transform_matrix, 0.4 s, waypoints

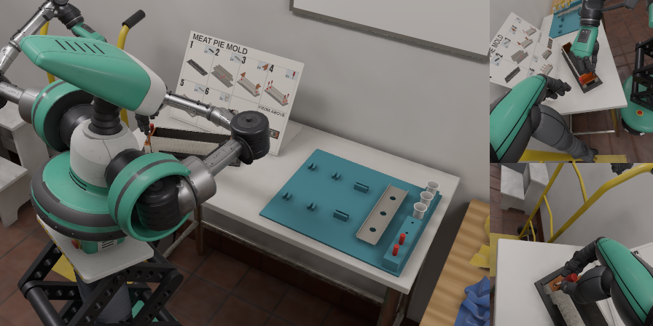R 293 253 95, 4 4 -100, 26 96 5, 5, tips 15 35 125, 24 53 125, 7 58 126, -10 42 60, -22 40 54. L 245 461 229, -19 -15 -97, -62 78 0, 96, tips 15 12 123, 21 -106 124, 4 -106 125, -13 -107 122, -28 -104 102. Base. Camera -377 -1020 1105, 50 59 -63, 77 -63 2
right matrix: -0.964 0.262 0.041 0.293 0.263 0.964 0.042 0.253 -0.029 0.051 -0.998 0.095; gripper: 0.005; thumb: 0.015 0.035 0.125; index: 0.024 0.053 0.125; middle: 0.007 0.058 0.126; ring: -0.010 0.042 0.060; little: -0.022 0.040 0.054
left matrix: -0.760 -0.622 -0.190 0.245 -0.604 0.783 -0.150 0.461 0.242 0.000 -0.970 0.229; gripper: 0.096; thumb: 0.015 0.012 0.123; index: 0.021 -0.106 0.124; middle: 0.004 -0.106 0.125; ring: -0.013 -0.107 0.122; little: -0.028 -0.104 0.102
base: 0.000 0.000 0.000

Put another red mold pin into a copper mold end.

right matrix: -0.965 0.261 0.041 0.293 0.262 0.964 0.041 0.253 -0.028 0.051 -0.998 0.089; gripper: 0.000; thumb: 0.016 0.041 0.123; index: 0.023 0.052 0.125; middle: 0.006 0.053 0.124; little: -0.021 0.040 0.055
left matrix: -0.760 -0.622 -0.190 0.245 -0.604 0.783 -0.150 0.461 0.242 0.001 -0.970 0.229
